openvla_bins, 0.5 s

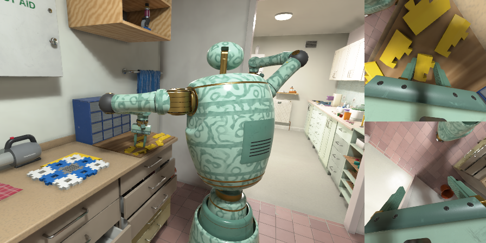R 476 -183 1331, -4 97 24, -86 9 -50, 110. L -260 137 1173, -16 96 23, -99 -15 -7, 44. Base. Camera 445, 4 -97 -24

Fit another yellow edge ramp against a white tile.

128 128 128 128 128 128 255 111 113 70 128 144 132 87 128 128 128
